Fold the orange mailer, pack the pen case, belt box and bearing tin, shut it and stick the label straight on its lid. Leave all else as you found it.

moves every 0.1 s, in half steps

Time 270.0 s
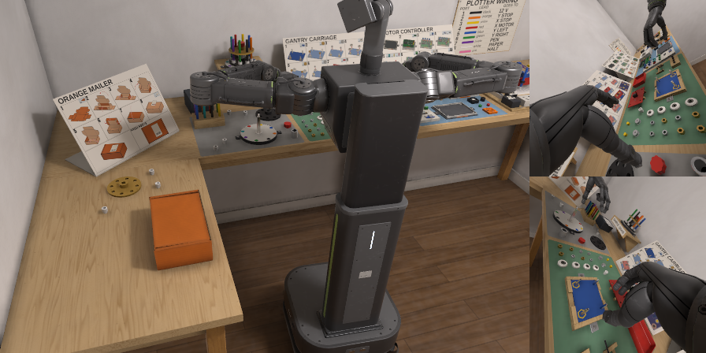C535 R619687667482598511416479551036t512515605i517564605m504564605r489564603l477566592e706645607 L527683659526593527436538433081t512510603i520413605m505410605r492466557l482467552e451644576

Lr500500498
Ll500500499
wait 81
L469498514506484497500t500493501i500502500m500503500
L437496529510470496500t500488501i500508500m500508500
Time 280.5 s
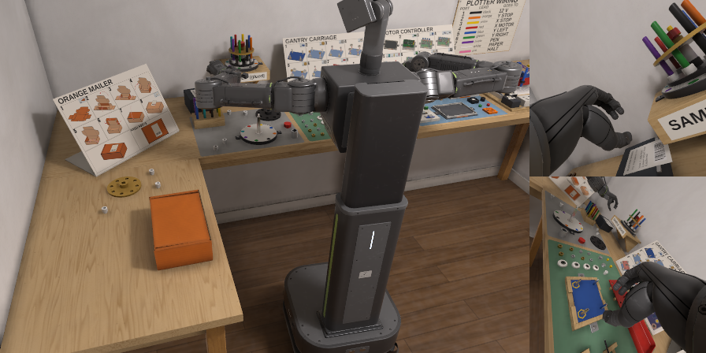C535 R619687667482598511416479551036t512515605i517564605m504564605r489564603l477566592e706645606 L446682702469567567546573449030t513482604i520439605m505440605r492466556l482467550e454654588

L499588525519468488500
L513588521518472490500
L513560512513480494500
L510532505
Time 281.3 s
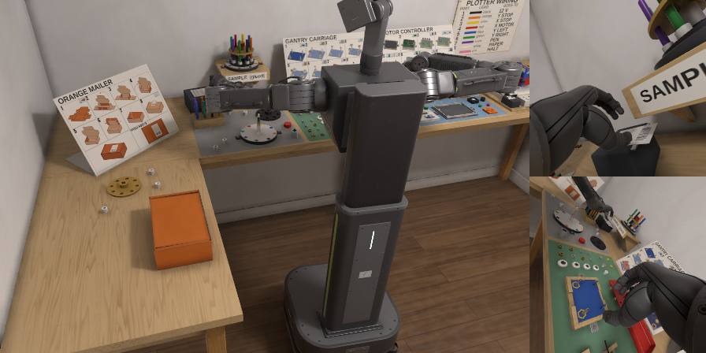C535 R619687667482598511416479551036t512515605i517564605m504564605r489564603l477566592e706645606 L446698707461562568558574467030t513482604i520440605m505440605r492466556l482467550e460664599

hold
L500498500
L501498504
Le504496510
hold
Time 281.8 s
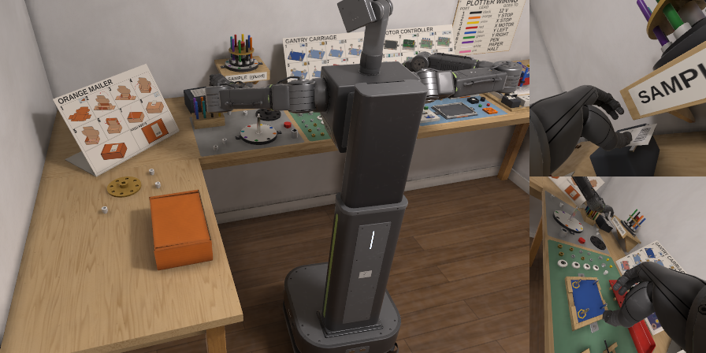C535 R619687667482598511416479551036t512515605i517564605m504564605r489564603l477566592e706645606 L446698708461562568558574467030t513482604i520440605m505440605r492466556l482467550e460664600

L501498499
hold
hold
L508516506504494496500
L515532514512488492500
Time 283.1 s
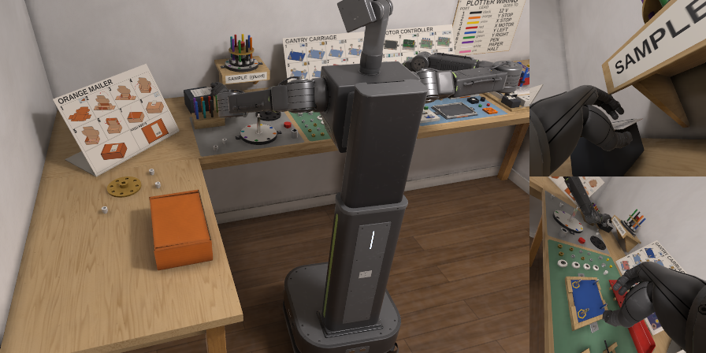C535 R619687667482598511416479551036t512515605i517564605m504564605r489564603l477566592e706645606 L446709715459545579558580485030t513482604i520440605m505440605r492466556l482467550e469675609

L487500509505506517500
hold
hold
hold
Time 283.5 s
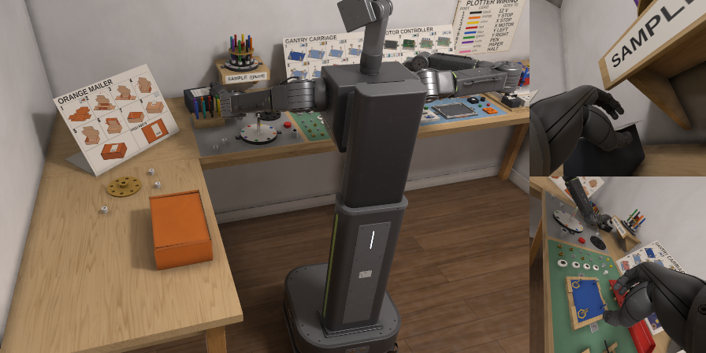C535 R619687667482598511416479551036t512515605i517564605m504564605r489564603l477566592e706645606 L444709716458541581552584485030t513482604i520440605m505440605r492466556l482467550e471676611

hold
L501498499t500496500i500505500m500505500
hold
Li500505500m500505500
Lt500497501i500505500m500505500
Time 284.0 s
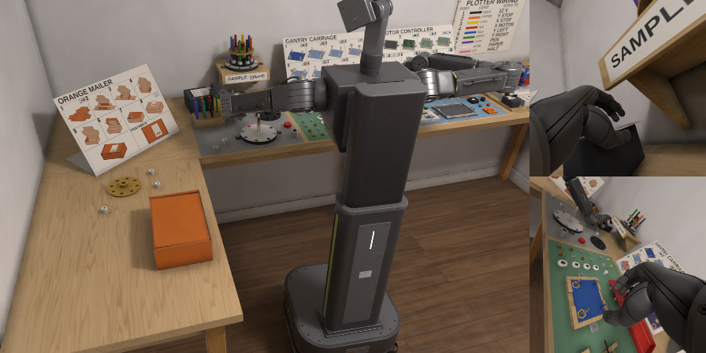C535 R619687667482598511416479551036t512515605i517564605m504564605r489564603l477566592e706645606 L444709716458541581552584485021t513478604i520445605m505445605r492466556l482467550e471676611

Lt500497501i500505500m500505500
Lt500496500i500505500m500505500
Lt500494500i500505500m500505500
Lt500494500i500505500m500505500
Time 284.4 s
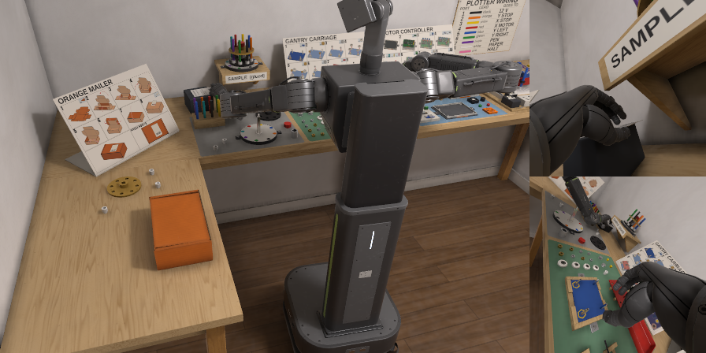C535 R619687667482598511416479551036t512515605i517564605m504564605r489564603l477566592e706645606 L444709716458541581552584485010t513473605i520451605m505451606r492466556l482467550e471676611

Li500505500m500506500
Lt500495500i500506500m500506500
Lt499494500i500506500m500505500
Lt500494499m500501499
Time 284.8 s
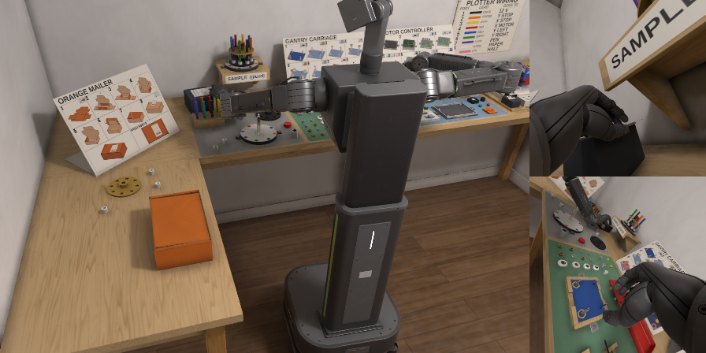C535 R619687667482598511416479551036t512515605i517564605m504564605r489564603l477566592e706645606 L444708716458541581552584485002t513470606i520457606m506455607r492466556l482467550e471676611

Lt500495498i499502499m500504498r500500499
Lt500492496i499503498m499507496r500500498l501499498
L497494497500498500500t500493497r500500497
L495484491497492500500t500492498
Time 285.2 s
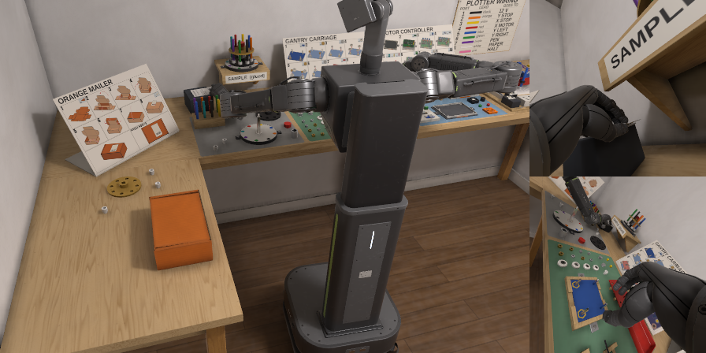C535 R619687667482598511416479551036t512515605i517564605m504564605r489564603l477566592e706645606 L444708716458541581552584485000t513468604i520459604m505455606r492466554l482467548e471676611

L491474487490486504500r500500498l500500498e489480499
L488468484480480510500r500500498
L485462481471482515500i499504499m500505498r500500498l500500498
L486454478467488517500m500503499r500500498l500500498
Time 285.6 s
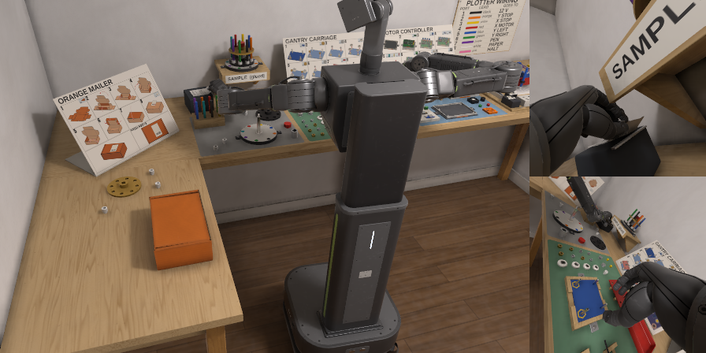C535 R619687667482598511416479551036t512515605i517564605m504564605r489564603l477566592e706645606 L442703714447547571548585480000t514467605i520457605m505459604r492466551l482466546e469672610

L487438479469498517500t498494497m500501500r500500498
L489428488475508511500t498495498i499504499m500500501r500499498l500499499
L493416495480516507500i499503499
L496406498486520505500i499502499m500501499e467444463
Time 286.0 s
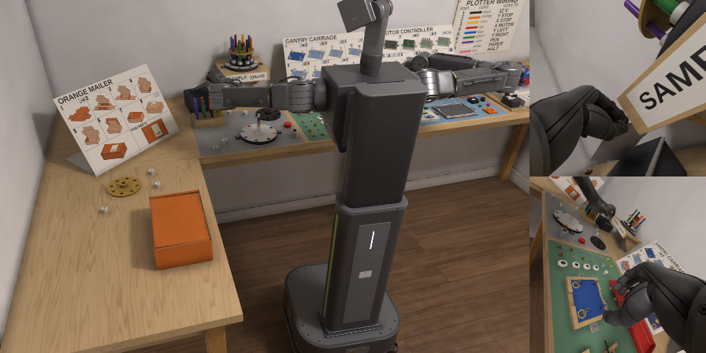C535 R619687667482598511416479551036t512515605i517564605m504564605r489564603l477566592e706645606 L440691712447554566541584465000t513468604i520459605m505457606r492466549l482466545e462664605

L503400492487524506500m500502498e467442460
L511398482488524508500
L525412462490528507500
L540434437489536502500t500494498m500503499
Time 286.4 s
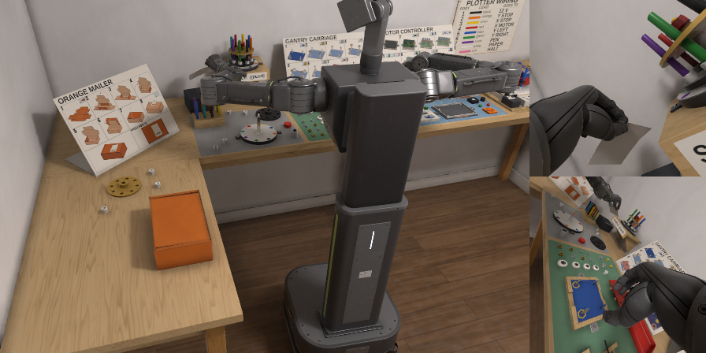C535 R619687667482598511416479551036t512515605i517564605m504564605r489564603l477566592e706645606 L443675709455557569532582453000t513468604i520458605m505457605r492465549l482466545e457655596

L551456416489542499500i499503499
L558470405489546497500t500493498r499499500
L562474404489546497500r499499499
L563478406489546497500l500500499
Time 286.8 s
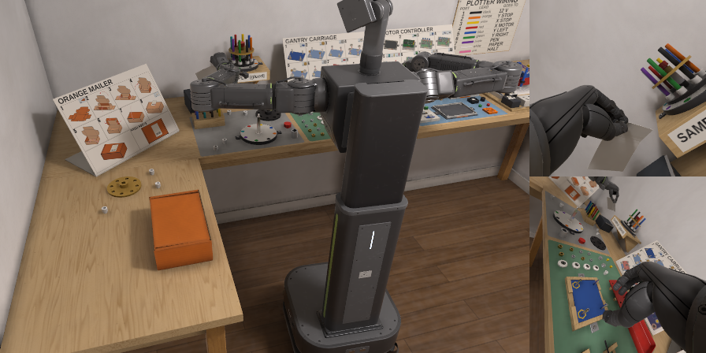C535 R619687667482598511416479551036t512515605i517564605m504564605r489564603l477566592e706645606 L453670693474562574519579441000t513467604i519458605m506457605r491465549l482465545e451650577

L566478409489548497500
L566480412490548498500
L567482419493548501500
L569486427496548501500
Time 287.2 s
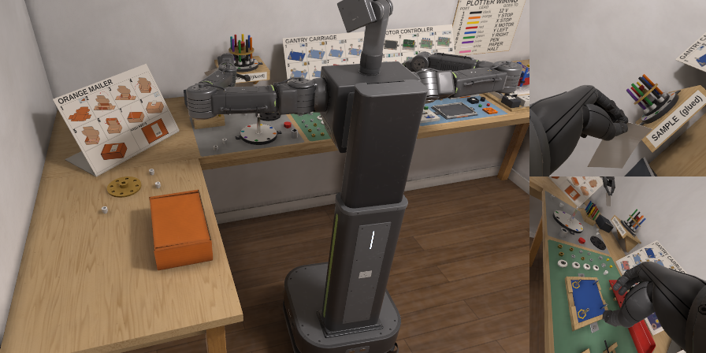C535 R619687667482598511416479551036t512515605i517564605m504564605r489564603l477566592e706645607 L465666679495566575502575434000t513467604i519458605m506457605r491465548l482466544e451647559

L571492439496548501500
L574496450499548501500
L574500460501548501500
L575504470503548500500
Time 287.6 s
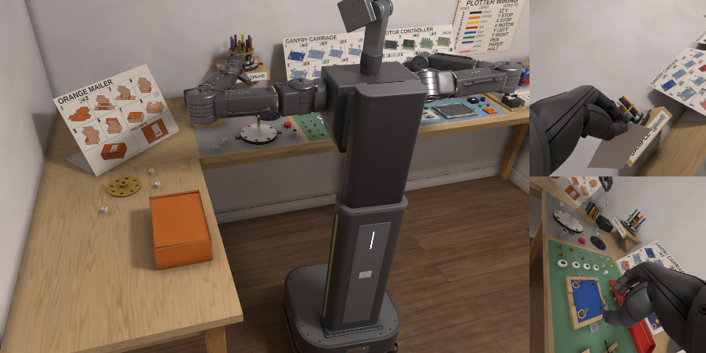C535 R619687667482598511416479551036t512515605i517564605m504564605r489564603l477566592e706645607 L478666670514566574482575436000t513467604i519458605m506457605r491465548l482466544e453647551

L576508480504550499500
L579512489506550497500e496522525
L581514497509548498500e492500542
L579516504510548496500e490476558
